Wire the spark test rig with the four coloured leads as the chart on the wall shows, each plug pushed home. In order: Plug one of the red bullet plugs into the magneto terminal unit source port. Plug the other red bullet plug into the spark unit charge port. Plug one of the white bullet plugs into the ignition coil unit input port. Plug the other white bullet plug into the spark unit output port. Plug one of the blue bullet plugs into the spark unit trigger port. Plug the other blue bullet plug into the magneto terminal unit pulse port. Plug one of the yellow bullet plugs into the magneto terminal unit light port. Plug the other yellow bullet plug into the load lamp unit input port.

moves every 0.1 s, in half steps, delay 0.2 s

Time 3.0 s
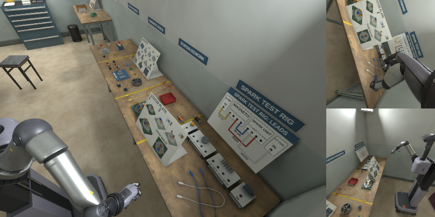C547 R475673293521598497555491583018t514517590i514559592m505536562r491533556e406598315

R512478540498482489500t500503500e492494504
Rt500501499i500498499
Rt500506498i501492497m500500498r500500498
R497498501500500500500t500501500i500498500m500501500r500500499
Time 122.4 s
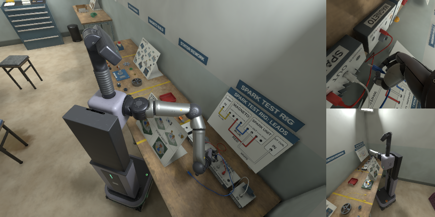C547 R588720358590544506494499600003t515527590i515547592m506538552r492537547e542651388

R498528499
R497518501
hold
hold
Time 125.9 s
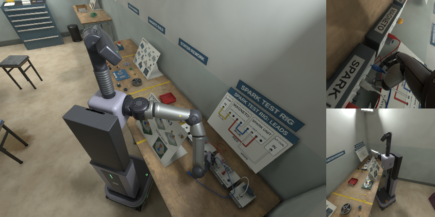C547 R588729358588546508494495600008t513524589i515551592m506538552r492537547e542653379

Ri499503500m500499505r500499504
Rt500500501m500500505r500499504
Rm500500505r500499504
Rm500500504r500499504
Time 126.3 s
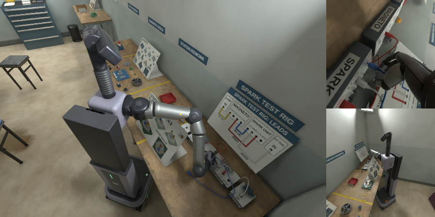C547 R588727358588546508494495600008t514525590i515553592m506537556r492536550e542653382

Rm500499504r500499504
Rt500504500i500496500
Rt500505500i500495500
hold
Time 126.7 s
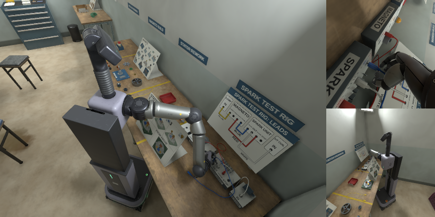C547 R588727358588546508494495600008t514525591i515554592m506537561r492534555e542653382

Ri500496500
Ri500497500
Rt500502500
Rt500500499i500498499
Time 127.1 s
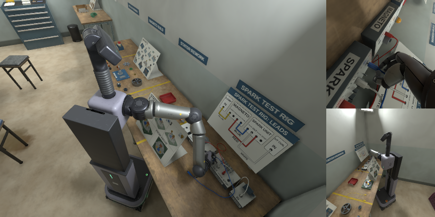C547 R588727358588546508494495600001t514529591i515549592m506537562r492534555e542653382

Rt501505497i501493497m500500498r500500498
Rt501509495i502490494m500500497
R499500502t501508496i502492495r500500498
R497504501t501507497i501493497m500500497r500500498
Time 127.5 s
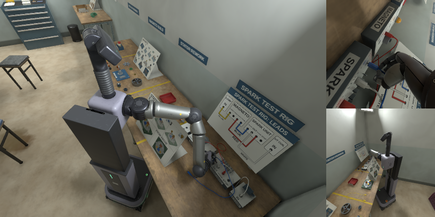C547 R588727358588546508494495600000t515531590i516545591m506537561r492534554e542653382

R497508501t501505498i501494498r500500498
R497512501m500500497r500500498
R500516500i501495498r500500498
R500520500t501503499i500496498m500500497r500500498
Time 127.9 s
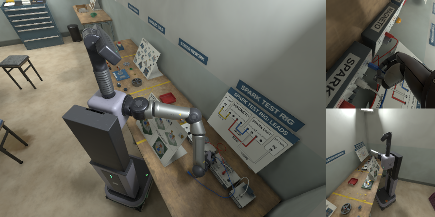C547 R588727358589546508494495600000t514531590i516545591m506537557r492534552e542653381

R500518500t500502499i499497499r500500498
R498518499i500498500m500501499r500501499
Rt501501500m500500501
R500518500m500500502r500500501
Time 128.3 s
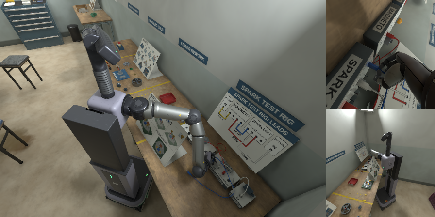C547 R588728358589545508494495600000t514531590i516545591m506537554r492534549e542653380

Rm500500502
Rt501502500
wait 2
R500510500t501499500i500501500m500500502r500500501
R500504500t501494501i499507501m499501503r500499504
R499500502t501491501i499510501m499501503r500499505
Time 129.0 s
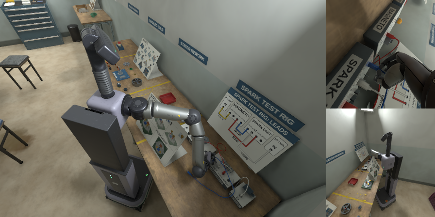C547 R588728358589545508494495600000t514531590i516546591m506537556r492535550e542653379

R498496504t500492501i499510501m500500502
R496488503501500498500m500500502
R493484501t500498500m500499503
R489484499
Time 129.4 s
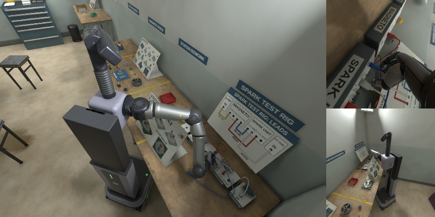C547 R589729358588547508494495600010t515524591i515555592m505538560r492534555e542653380

R487484500
R478478500
R470472499499500502500
R474472499499504515500
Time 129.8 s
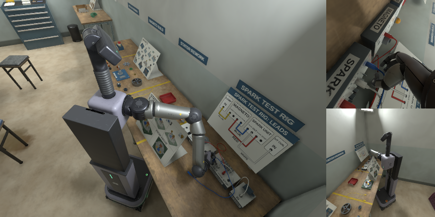C547 R587726358588546508494495600013t514522591i515558592m505537562r492534555e542653382

R487476496499508529500
R493474488501512545500
R491472473504518555500
R482470458508524562500
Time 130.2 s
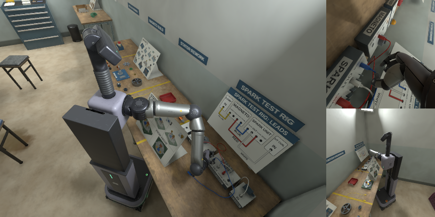C547 R583722357585553506496494600013t514522591i515558592m505537562r492534555e542651387

R473470447511530565500
R465474439512536566500
R459480433514538567500
R455486432514540567500
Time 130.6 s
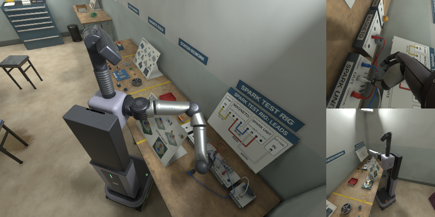C547 R580718351562578500512491599013t514522591i515558592m505537562r492534555e542650391

R451492432514540567500
R446500436517540566500
R441510443520540565500
R435534455525538563500
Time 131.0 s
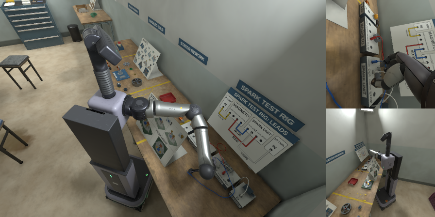C547 R571717339526597498538492592013t515522591i515558592m505537562r492534555e542651385

R432560467531538560500
R435582486533534551500
R445590502530530543500
R460584518525524535500
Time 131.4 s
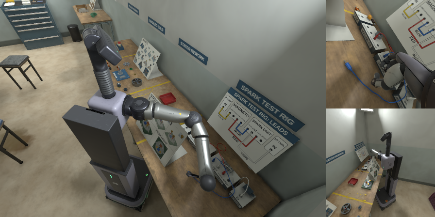C547 R559722331489599511560498580013t515522591i515558592m505537562r492534555e540653372

R473568527520518527500
R486542524514512518500
hold
R497504505
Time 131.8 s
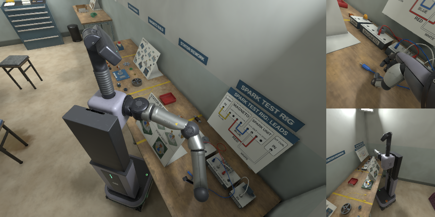C547 R551736333470590531572500569013t515522591i515558592m505537562r492534555e535656360

hold
hold
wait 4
R497512516
R493524528499502497500
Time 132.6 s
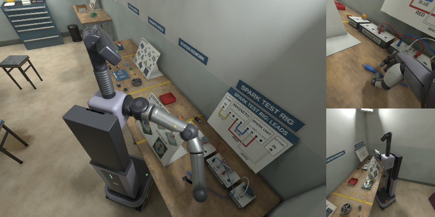C547 R550739335468588535574500567013t515522591i515558592m505537562r492534555e534657358

R491534533
R491534529
R490530522
R490526515
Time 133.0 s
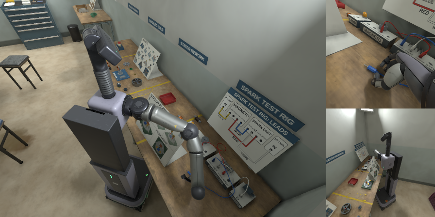C547 R549743338469588535574500567013t515522591i515558592m505537562r492534555e535657359

R493518510
R496508505
hold
hold
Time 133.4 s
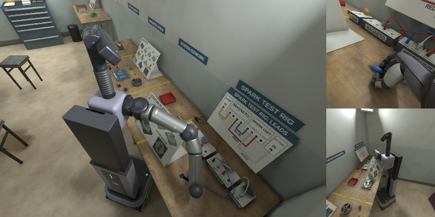C547 R548747341469588535574500567013t515522590i515558591m505537562r492534555e534658358

Rt500505500i500495500
hold
Ri500495500
Ri501495500
hold
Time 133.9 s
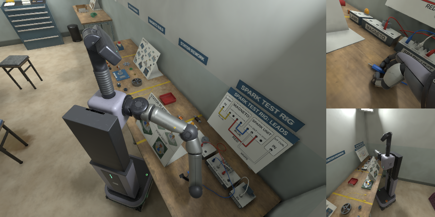C547 R548747341469589535574500567008t515525590i515554591m505537562r492534555e534658358

Rt499501500i500495500
Rt500498500i499500500
Rt500504498i501494497m500500499r500500499
Rt501511495i502489494m500500497r500500498
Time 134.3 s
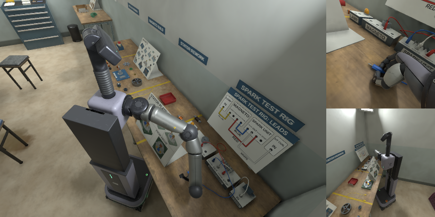C547 R548748341469589535574500567004t515527590i515550592m505537562r492534555e534658358

Rt501515492i503486491r500500497
Rt501511495i502490495m500500497
Rt500506498i501494498m500500497r500500498
Rr500500498
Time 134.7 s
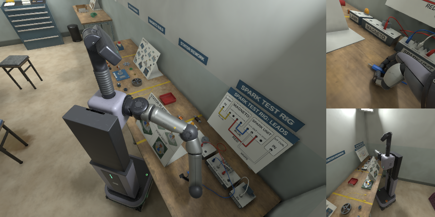C547 R548748341469588535574500567002t515528589i516547590m505537560r492534553e534658358

Rm500500497r500500498
Rr500500498
hold
R498496504496492500500m500500498r500500498
